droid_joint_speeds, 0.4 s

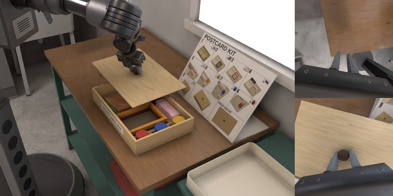R joints 86 115 -120 133 -38 -29 -76, 244 -548 132, 40 -9 -91, -22 -98 0, 31. L joints 97 12 -106 104 -61 -4 117, 497 15 205, 11 -24 -97, -90 -43 0, 20. Torso joints 819. Base. Camera -880 -931 842, 78 23 -59, 28 -96 0

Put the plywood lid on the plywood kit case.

[-0.08, 0.72, -0.02, -0.19, 0.19, 0.50, -0.80, 0.84, 0.00, 0.00, 0.00, 0.00, 0.00, 0.00, 0.00, 0.82, 0.000, 0.000, 0.000, 0.000]
